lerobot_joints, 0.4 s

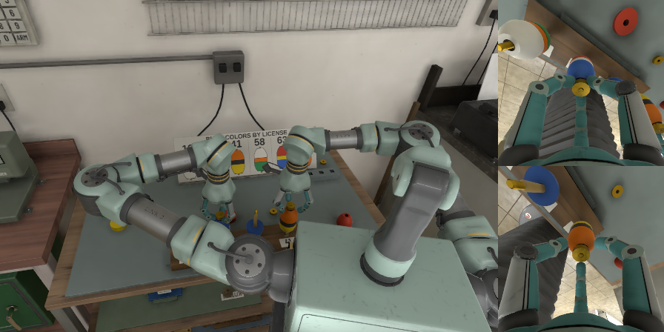R joints 105 -7 -97 91 -105 97 -66, 395 138 188, 0 0 -100, 67 -74 0, 47, tips 0 -31 146, 28 16 147, -27 16 147. L joints 114 77 -105 136 -117 112 16, 317 344 185, -1 0 -100, 99 -11 -1, 21, tips 0 18 145, 16 -9 145, -16 -9 145. Torso joints 288. Base. Camera -291 187 890, 77 10 -63, 15 -99 3
{"right_j1.pos": 105.0, "right_j2.pos": -7.0, "right_j3.pos": -97.3, "right_j4.pos": 90.5, "right_j5.pos": -104.6, "right_j6.pos": 97.0, "right_j7.pos": -66.5, "right_grip.pos": 33, "right_thumb_x.pos": 0.0, "right_thumb_y.pos": -31.2, "right_thumb_z.pos": 146.3, "right_index_x.pos": 27.7, "right_index_y.pos": 16.1, "right_index_z.pos": 146.9, "right_middle_x.pos": -27.3, "right_middle_y.pos": 15.7, "right_middle_z.pos": 146.7, "left_j1.pos": 113.6, "left_j2.pos": 76.6, "left_j3.pos": -104.9, "left_j4.pos": 136.3, "left_j5.pos": -116.9, "left_j6.pos": 112.1, "left_j7.pos": 16.2, "left_grip.pos": 15, "left_thumb_x.pos": 0.0, "left_thumb_y.pos": 18.3, "left_thumb_z.pos": 145.3, "left_index_x.pos": 15.8, "left_index_y.pos": -9.1, "left_index_z.pos": 145.0, "left_middle_x.pos": -16.1, "left_middle_y.pos": -9.2, "left_middle_z.pos": 144.9, "t1.pos": 287.8, "forward.pos": 0.0, "left.pos": 0.0, "turn_left.pos": 0.0}

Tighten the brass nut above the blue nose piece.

{"right_j1.pos": 107.6, "right_j2.pos": -7.4, "right_j3.pos": -100.2, "right_j4.pos": 90.5, "right_j5.pos": -100.2, "right_j6.pos": 93.1, "right_j7.pos": -117.9, "right_grip.pos": 26, "right_thumb_x.pos": 0.0, "right_thumb_y.pos": -24.2, "right_thumb_z.pos": 146.3, "right_index_x.pos": 20.2, "right_index_y.pos": 11.1, "right_index_z.pos": 146.9, "right_middle_x.pos": -19.8, "right_middle_y.pos": 11.7, "right_middle_z.pos": 146.7, "left_j1.pos": 113.7, "left_j2.pos": 76.6, "left_j3.pos": -104.8, "left_j4.pos": 136.4, "left_j5.pos": -116.8, "left_j6.pos": 112.2, "left_j7.pos": 16.0, "left_grip.pos": 14, "left_thumb_x.pos": 0.0, "left_thumb_y.pos": -9.8, "left_thumb_z.pos": 127.3, "left_index_x.pos": -18.9, "left_index_y.pos": 10.8, "left_index_z.pos": 116.5, "left_middle_x.pos": 18.9, "left_middle_y.pos": 11.0, "left_middle_z.pos": 116.4, "t1.pos": 287.8, "forward.pos": 0.0, "left.pos": 0.0, "turn_left.pos": 0.0}
